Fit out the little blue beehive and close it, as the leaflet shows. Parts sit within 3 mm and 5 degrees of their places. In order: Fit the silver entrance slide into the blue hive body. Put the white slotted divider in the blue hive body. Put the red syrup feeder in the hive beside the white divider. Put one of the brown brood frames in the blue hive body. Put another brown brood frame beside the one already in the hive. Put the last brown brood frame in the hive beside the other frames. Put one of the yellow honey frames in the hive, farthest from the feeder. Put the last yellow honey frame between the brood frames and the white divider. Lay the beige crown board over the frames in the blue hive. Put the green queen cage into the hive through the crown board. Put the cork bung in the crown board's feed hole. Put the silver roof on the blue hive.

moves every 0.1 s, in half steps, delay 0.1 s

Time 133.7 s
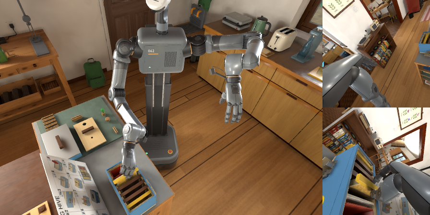C547 R458731351465585462528471409002t516533624i525559625m506545564r487542557e431706472 L576659397500600500490500599096t517513622i529394623m506393625r482393621e623621495

hold
hold
hold
R498502501498498497500
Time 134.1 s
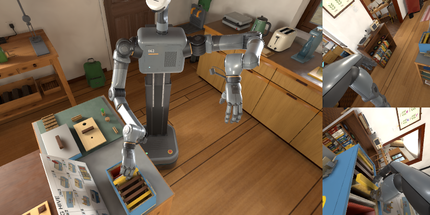C547 R458732351465585461528469409002t516533624i525559625m506545564r487542557e431706472 L576659398500600500490500599096t517513622i529394623m506393625r482393621e623621495

R498506504494498492500
R498508504493498491500
R500510503
R500510500t503509498r500501499
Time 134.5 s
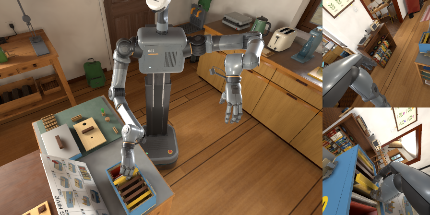C547 R458734351470585457528465411002t516533624i525559625m506545564r487542557e430707475 L576659398500600500490500599096t517513622i529394623m506393625r482393621e623621495

R500512500
R500510500
R498506504
R495500507
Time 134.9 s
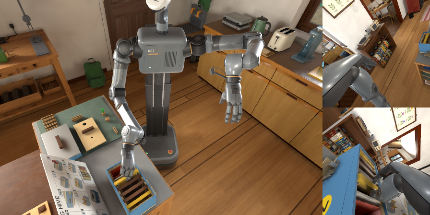C547 R458736351470585457528465411002t517533624i525559625m506545564r486543556e431708476 L576659397500600500490500599096t517513622i529394623m506393625r482393621e623621495

R497502502509500508500
R502504496520500515500
R503504498516500510500
hold
